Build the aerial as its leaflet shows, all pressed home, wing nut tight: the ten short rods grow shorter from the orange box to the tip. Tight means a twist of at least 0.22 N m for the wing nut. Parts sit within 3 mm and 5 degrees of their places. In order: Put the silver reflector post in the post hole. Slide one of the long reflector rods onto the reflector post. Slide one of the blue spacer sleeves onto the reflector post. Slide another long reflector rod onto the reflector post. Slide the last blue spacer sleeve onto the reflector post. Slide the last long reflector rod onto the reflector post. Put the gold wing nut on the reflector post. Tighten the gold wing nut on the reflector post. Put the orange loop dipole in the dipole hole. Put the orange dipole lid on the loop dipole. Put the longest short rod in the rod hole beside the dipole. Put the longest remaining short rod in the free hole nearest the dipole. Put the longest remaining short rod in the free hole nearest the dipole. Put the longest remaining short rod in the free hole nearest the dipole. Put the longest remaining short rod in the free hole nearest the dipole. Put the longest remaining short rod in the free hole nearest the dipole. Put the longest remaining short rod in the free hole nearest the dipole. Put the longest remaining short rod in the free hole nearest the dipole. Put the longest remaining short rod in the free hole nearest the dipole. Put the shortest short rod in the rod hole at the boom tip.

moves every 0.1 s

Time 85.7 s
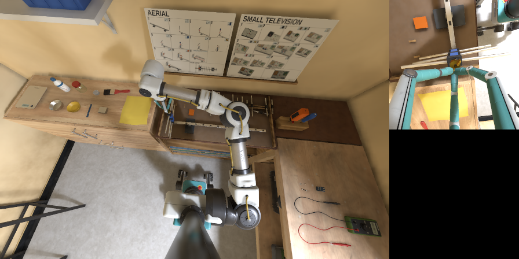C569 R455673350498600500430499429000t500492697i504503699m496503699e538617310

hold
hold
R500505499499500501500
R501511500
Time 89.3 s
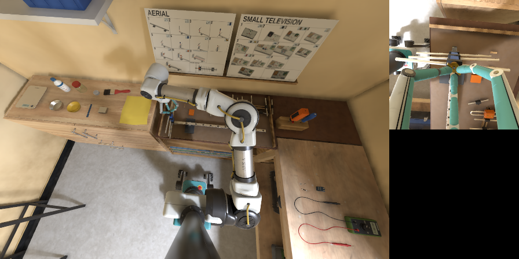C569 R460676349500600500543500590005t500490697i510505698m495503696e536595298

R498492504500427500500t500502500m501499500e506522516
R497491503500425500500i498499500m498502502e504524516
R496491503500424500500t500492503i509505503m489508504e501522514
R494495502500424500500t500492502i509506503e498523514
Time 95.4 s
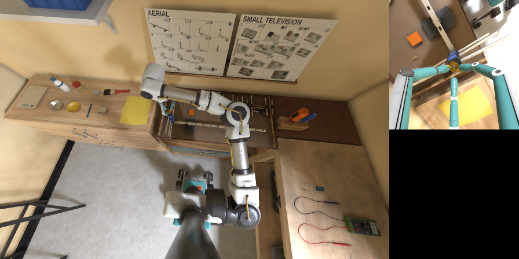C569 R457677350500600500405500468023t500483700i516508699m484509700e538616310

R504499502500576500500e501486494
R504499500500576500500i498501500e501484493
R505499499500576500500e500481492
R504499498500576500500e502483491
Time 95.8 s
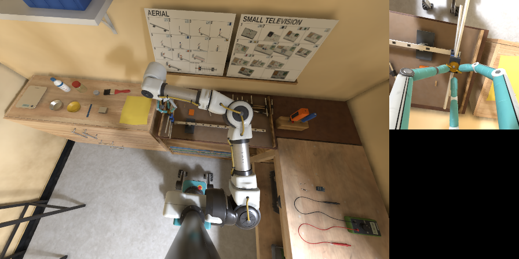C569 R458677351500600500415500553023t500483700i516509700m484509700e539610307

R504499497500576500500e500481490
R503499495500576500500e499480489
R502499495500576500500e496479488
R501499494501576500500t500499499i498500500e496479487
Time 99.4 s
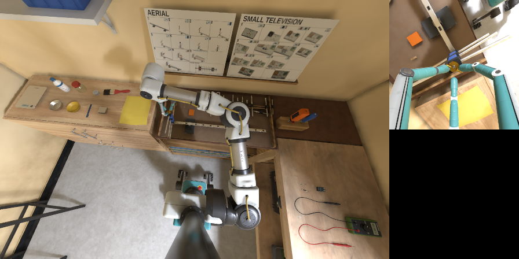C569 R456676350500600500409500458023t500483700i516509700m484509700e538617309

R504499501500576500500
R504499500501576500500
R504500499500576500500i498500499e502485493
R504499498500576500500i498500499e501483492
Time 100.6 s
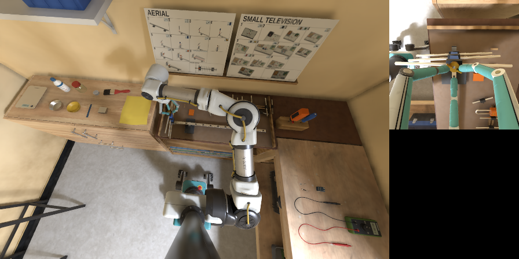C569 R460677348500600500564500577022t500483699i516509700m484509700e537596299

R499499499500509500500i498499499
hold
hold
R498497501500476500500
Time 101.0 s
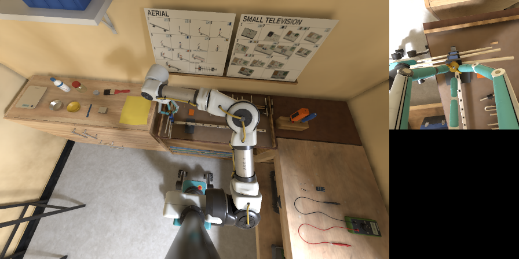C569 R460677348500600500570500572023t500482699i515508699m484509700e537596298

R498496503500451500500t500499501e504518513
R498494504500431500500e506523516
R498493504500425500500t500501500i501500500e504523515
R497491503500424500500e501524515
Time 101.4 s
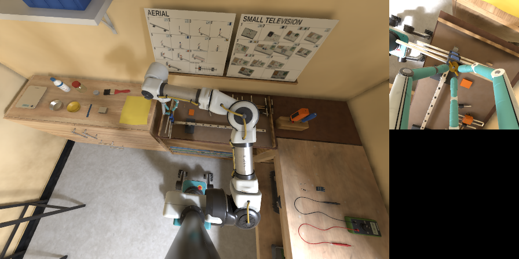C569 R460675350500600500512500599022t500482700i514508699m484509700e539601302

R496492503500424499500e498522512
R495494503500424499500e498523511
R494497501500424500500e496520510
R493498499500424500500e496521510
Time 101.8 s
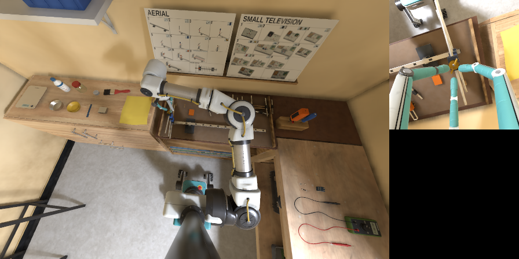C569 R459673351500600500431500572022t500482700i515508699m484509700e539608306

R493499498500425500500e496520509
R493499497500424500500e495519508
R494499496500424499500e495517506
R495500496500424499500
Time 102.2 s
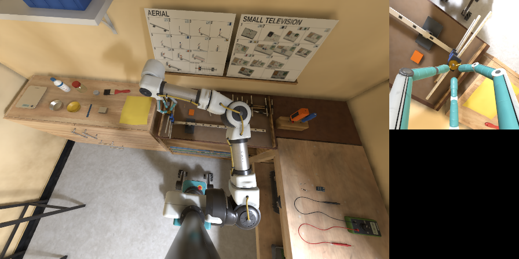C569 R457673350500600500400500492022t500482700i515508699m484509700e538614309

R496500495500424500500e498516507
R497502494500424500500e500516506
R498505493500428500500e502517506
R499508495500449500500e503515505
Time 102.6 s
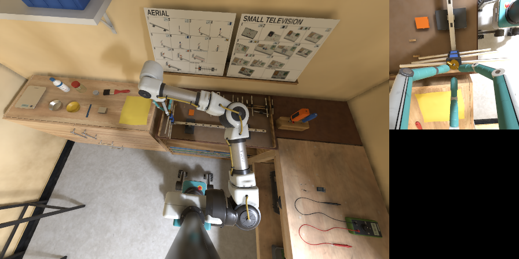C569 R456673348500600500442500418022t500482700i515508699m484509700e538619310

R499510497500477500500
R499507500500516500500
R500503503501547500500
R500500504500566500500
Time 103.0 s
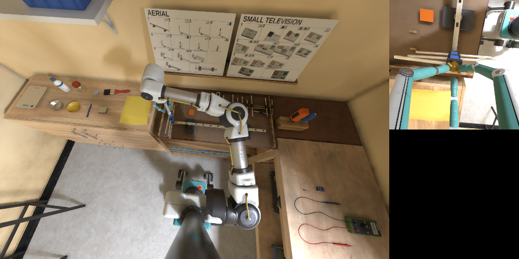C569 R456677349500600500443500418022t500482700i515508699m484509700e538621311

R501499504500574500500e498485495
R502499503500575500500i499501500e499483494
R503499502500576500500
R504499501500576500500i498501500e502485494
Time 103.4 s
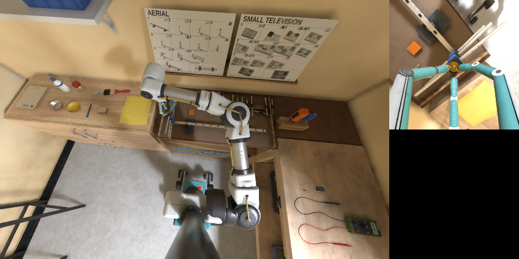C569 R457676350500600500402500479023t500482700i517508699m484509700e538616310

R505499500500576500500e501484494
R504499499500576500500i498500500e501483493
R504499498500576500500i497500500e502484493
R504499497500576500500e500482492
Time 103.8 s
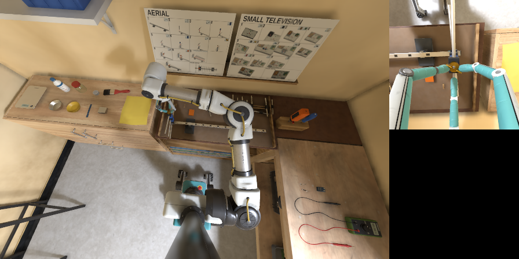C569 R459676350500600500429500570023t500482699i515509700m484509700e539610307

R503499496500576500500e501481490
R502499495501576500500e499480489
R502499494501576500500e498479488
R501499494500576500500e495479487
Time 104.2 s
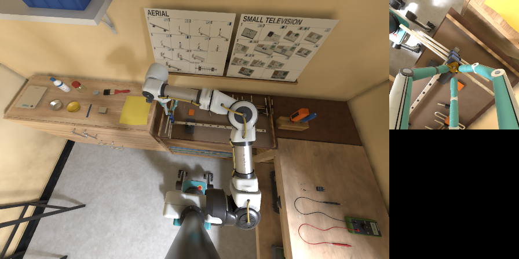C569 R460677350500600500498500600023t500482699i515509700m484509700e539603303

R499499494500572500500t500501500e492480487
R499499495500552500500
R498499497500528500500i498499500
hold
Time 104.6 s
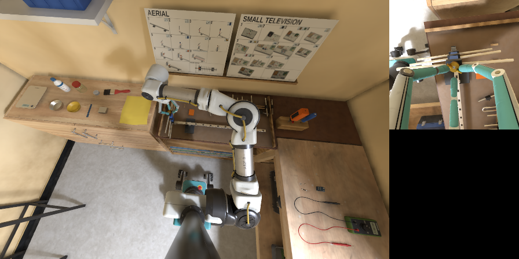C569 R460677348500600500569500573022t500483700i515510700m484509700e538597300

Ri498499499
hold
R499499499500496500500t500499500i499499499
R499498501500476500500
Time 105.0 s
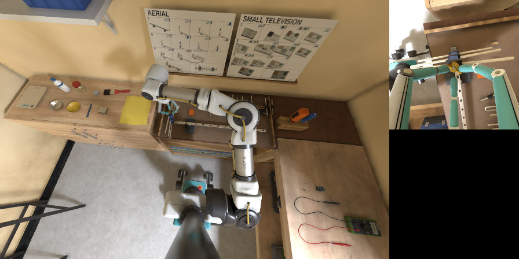C569 R460677348500600500569500572022t500483700i515509700m484509700e538597300

R499496503500452500500i499498499e503516511
R498494504500433500500i500499500e505521513
R498492504500426500500i501500500e501522514
R497492503500424500500e501521512
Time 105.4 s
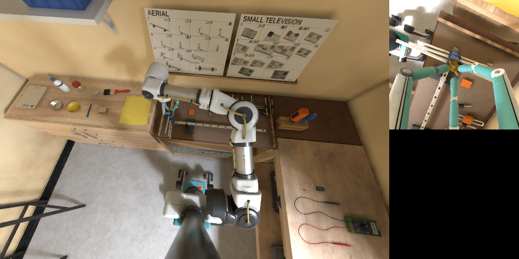C569 R460675350500600500512500599022t500482700i514508699m484509700e539603303

R496492503500424500500
R495494502500424500500
R494497501500424500500e495522511
R493499500501424500500e494520510
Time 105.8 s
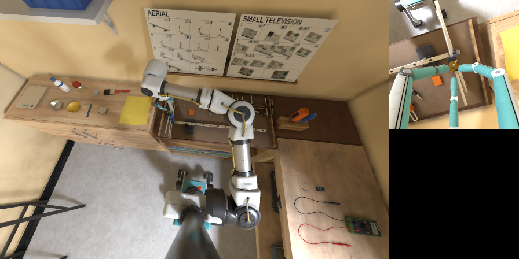C569 R459673351500600499431500572022t500482700i515508699m484509700e539610307

R493499499501424500500e494517508
R493499497501424500500e496517507
R494499496500424499500e494518507
R495499495500425499500e495517506
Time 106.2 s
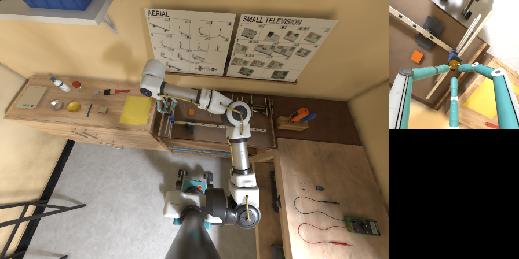C569 R457674351500600500400500492023t500482700i515508699m484509700e538616310

R496501495500425499500e497517506
R497502495500424500500e498516506
R498505493500428500500e500516506
R499507495500448500500
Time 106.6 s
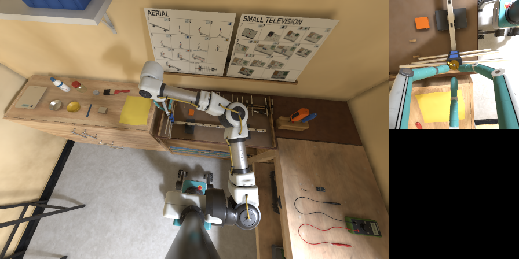C569 R456674349500600500442500418023t500482700i515508699m484509700e538620311

R499509497500477500500
R500507501500516500500
R499504503500547500500e500495498
R500501503500566500500e498490497
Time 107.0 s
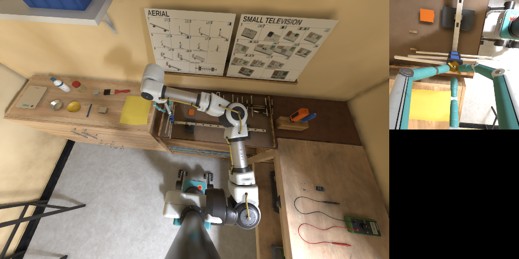C569 R456677349500600500443500418023t500482700i515508699m484509700e538622312

R501499503500574500500
R502499503500575500500i499501500e500487496
R503499503500576500500
R504499501500576500500t500501500e501485495
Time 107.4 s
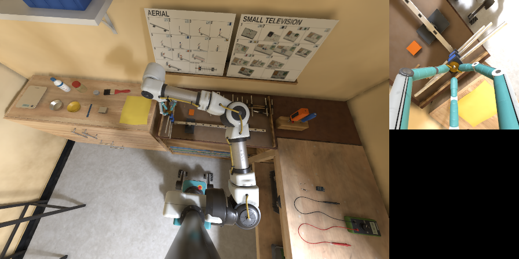C569 R457677351500600500401500489023t500482700i516508699m484509700e538618310

R504499500500576500500i498501500e503485494
R505499499500576500500e502484494
R504498498500576500500e502483493
R503499496501576500500i497500500e503483492
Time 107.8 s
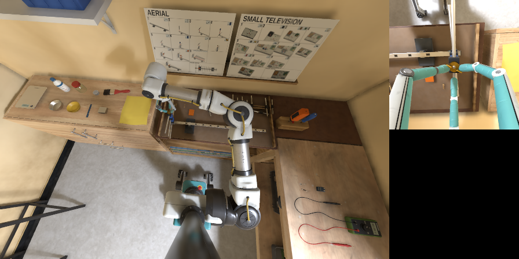C569 R459677351500600500429500570023t500483700i516509700m484509700e540611308

R503499496500576500500e500481491
R502499495500576500500i498500500e499481490
R502499494500576500500e496479489
R500499494500576500500e496479487
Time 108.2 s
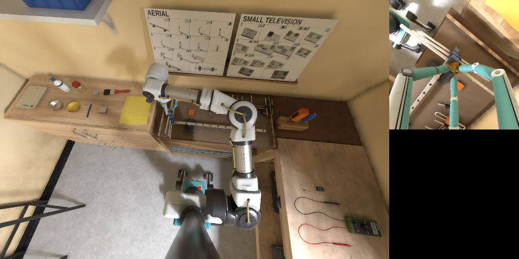C569 R460677350500600500509500600023t500483700i515509700m484509700e540604304

R499499494500572500500i499499499e495479486
R499499495500552500500
R499499497500528500500
hold
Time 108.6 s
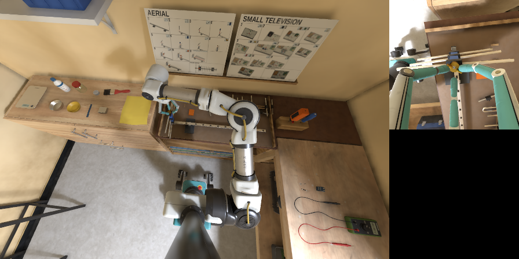C569 R460677348500600500569500573023t500483700i516509700m484509700e538598300

Rt500499500
hold
R498499499500496500500
R498498501500476500500
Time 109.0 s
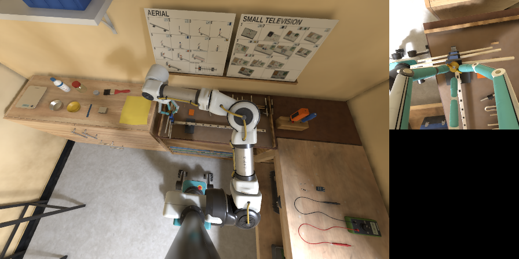C569 R460677348500600500570500572023t500483700i516509699m484509700e538598300

R498496503500452500500i498499500e503517511
R499494504500433500500i499500500e504521513
R498492504500426500500e502521512
R497491503500424500500i501501500e500522512
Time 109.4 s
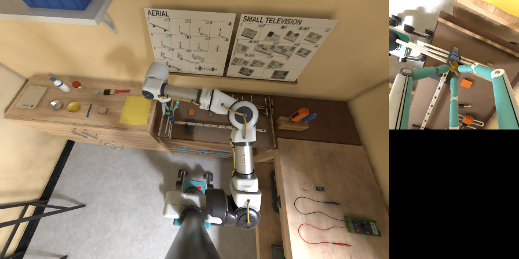C569 R460675350500600500512500599022t500482700i514508699m484509700e540604304

R495492503500424500500i501500500e498522511
R494494502500424500500e496521510
R494497501501424500500e495520510
R494499500501424499500e494520509
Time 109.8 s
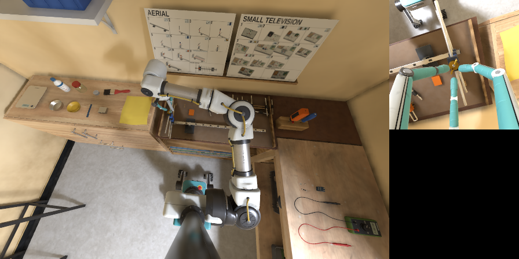C569 R458673351500600500431500572022t500482700i515508699m484509700e539610307

R494499499500424500500e494518508
R494499497500424499500
R494499496500425500500
R494500495500424500500e496516506
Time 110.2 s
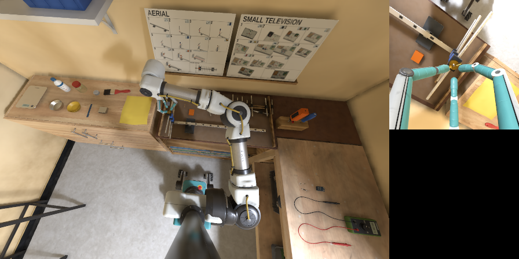C569 R457674351500600500400500492022t500482700i515508699m484509700e538617310

R496500495500424500500
R497502494500424500500
R498505493500428500500e501515505
R498508495500449500500e501512504
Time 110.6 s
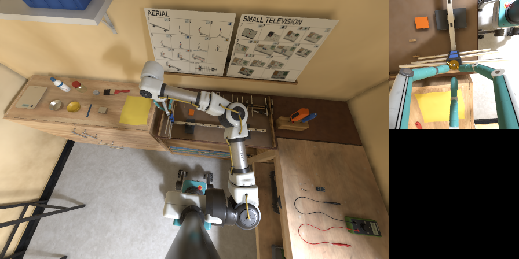C569 R456674349500600500442499418022t500482700i515508699m484509700e538622312

R499509498501477499500e501507502
R499507500501516499500e499503501
R500503503500546500500e500497499
R500500503500566500500
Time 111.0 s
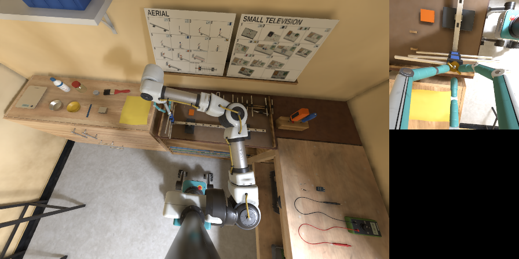C569 R456677349500600500444500417022t500482700i515508699m484509700e538622312

R501499504500574500500e500489496
R502499503500576500500e500488496
R503499502500576500500
R504499501500576500500
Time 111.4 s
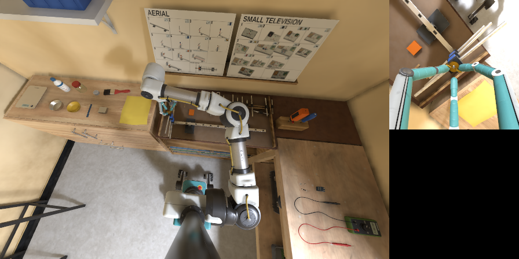C569 R457677350500600500402500479023t500482700i516508700m484509700e539618310

R505499501500576500500t500501500i498501500e504485494
R504499499501576500500e503482493
R504499497501576500500e503480492
R504500496500576500500e502482492
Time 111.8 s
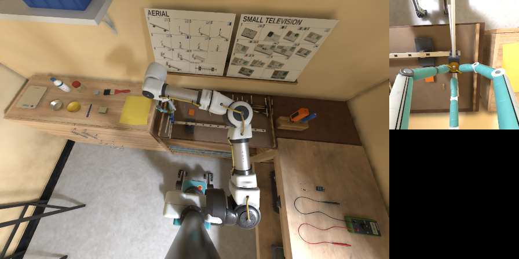C569 R458677351500600500422500562023t500483700i516509700m484509700e540613308

R503499496500576500500e502482491
R503499495500576500500e499481491
R501499494500576500500e499481490
R500499494501576500500t500499500e498480488
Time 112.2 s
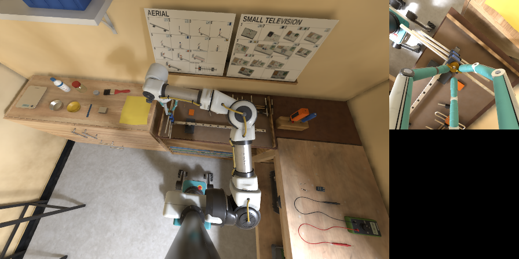C569 R460677350500600500509500600022t500483700i515509700m484509700e540606305

R499499494501572500500i498499499e495480488
R499499496500552500500e495486491
R499499497500528500500e497494496
hold
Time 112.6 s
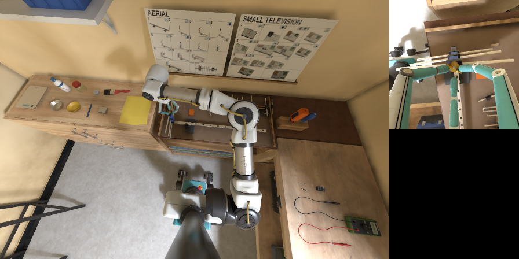C569 R460677349500600500569500573022t500483699i515509699m484509700e539600302

hold
hold
R498497501500476500500
R498496503500451500500t500499500i498499500e502516510
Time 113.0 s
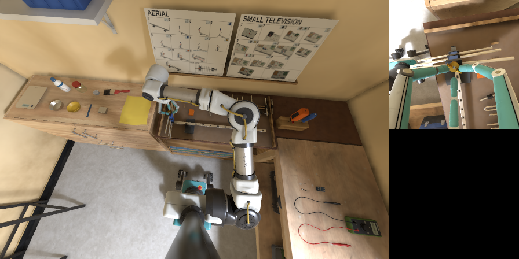C569 R460677348500600500566500575023t500483699i515509699m484509700e539600302

R498494505500431500500e504521512
R498493505500425500500i501500500e501521512
R497492503500424500500t500501500e500522512
R495492502500424500500e497520510
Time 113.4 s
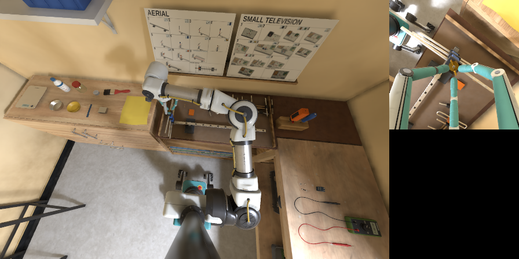C569 R460675350500600500490500599022t500482699i514508699m484509700e540607306

R494494502500424500500e495519509
R494497501500424499500
R494498500500424499500
R494499498500424499500e493520508
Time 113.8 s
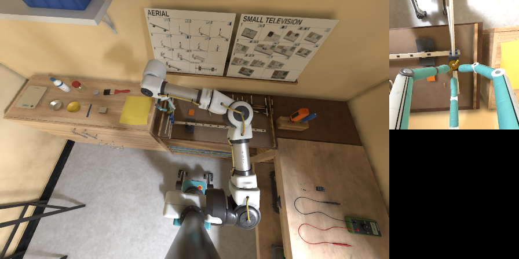C569 R458673351500600500417500555022t500483699i515508699m484509700e539613308

R494499497500424500500e495517507
R494500496500424500500
R495499495500424500500e495514505
R495500494500424500500e495514505
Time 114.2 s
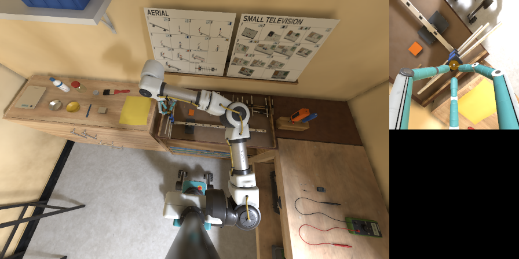C569 R456673349500600500405500470022t500483699i515508699m484509700e538618310

R497502494500425500500e498514505
R498506494500429500500e501505502
R499509496500449500500e502502501
R499509498501476500500e503496499
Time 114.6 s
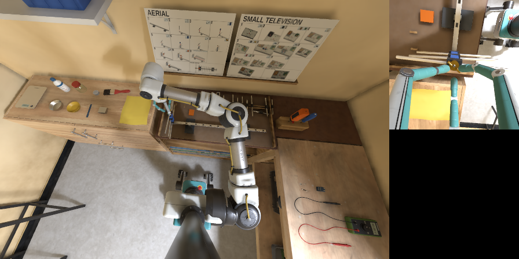C569 R456675348500600500456500410022t500483699i515508699m484509700e538621311

R499506499501515500500
R500503502500546500500
R500500504500567500500e497491497
R501499504500574500500e497488496
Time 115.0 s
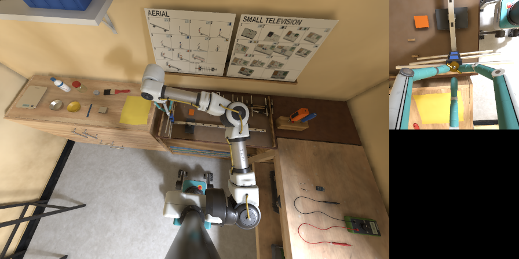C569 R456677350500600500428500431023t500483699i516508699m484509700e538619311

R502499503500576500500e499484494
R503499502500576500500
R504499501500576500500i498501500e502485493
R504500500500576500500e500484493
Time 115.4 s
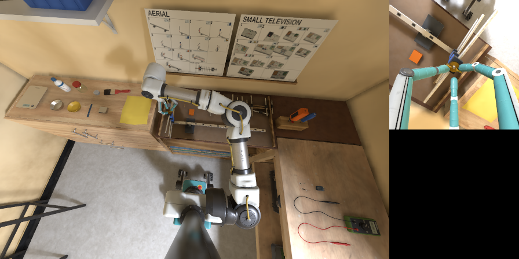C569 R457678351500600500401500512023t500483700i516508699m484509700e539614309

R504499499500576500500e502487494
R504499498500576500500t500499500
R504499497500576500500i498500500
R503499496500576500500i498500500e502484491
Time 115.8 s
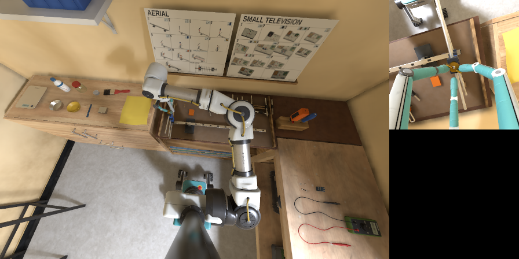C569 R459677351500600500446500584023t500483699i515509700m484509700e539608306

R502499495501576500500e499480489
R502499494501576500500e496478488
R500499493500576500500e494478486
R499499494500572500500e493480486
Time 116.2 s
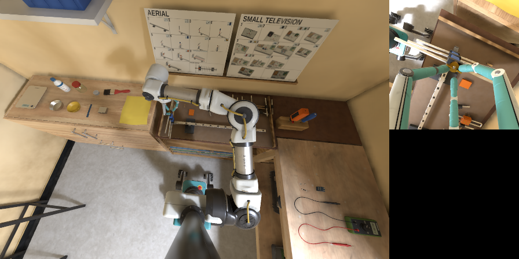C569 R460677349500600500531500595023t500483699i515509700m484509700e539601302

R499499495500552500500e493486490
hold
hold
R499499500500502500500
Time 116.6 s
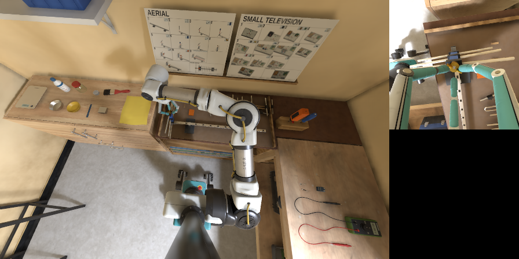C569 R460677348500600500570500572023t500483699i515509700m484509700e537596299

hold
hold
R499498501500475500500i498499499
R498496502500451500500e505517512
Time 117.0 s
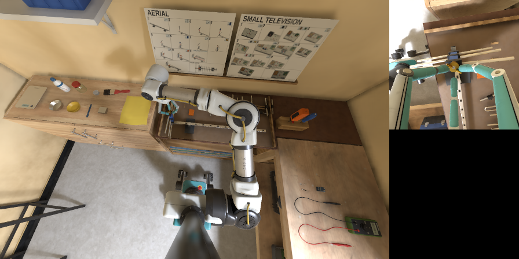C569 R460677348500600500566500575023t500482699i515509700m484509700e538597299

R498494504500431500500e505522515
R498493504500426500500i501500500e503522514
R496492504500424500500e501522512
R496492503500424500500e497522513
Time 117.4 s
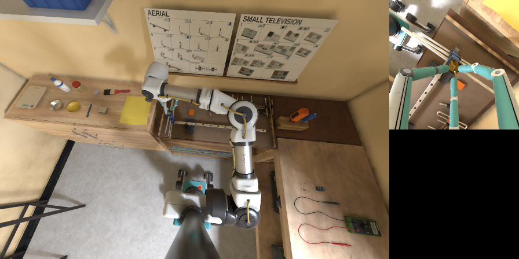C569 R460675350500600500501500600022t500482699i514508699m484509700e539604304

R495494503500424500500e497520510
R494496501500424500500
R493498499500424500500
R493499499500424500500e494520509
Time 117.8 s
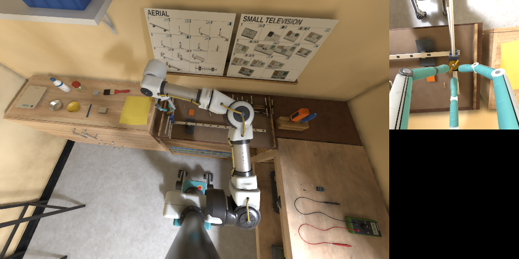C569 R458673351500600500417500555022t500482699i515508699m484509700e539611307

R493500497500424500500e495517507
R494499496501424500500e496516507
R495499495501424500500e498517507
R496500495500424500500e498516506
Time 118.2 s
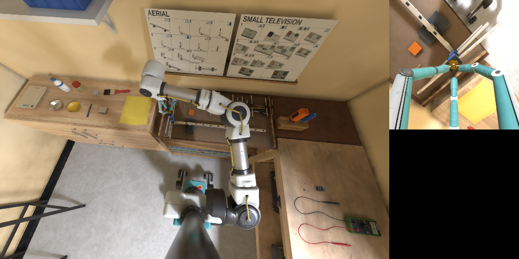C569 R457674351500600500402500481022t500482699i515508699m484509700e538617310

R497502495500424499500e498515505
R498505493500428499500
R498508494500449500500
R499510497500477500500
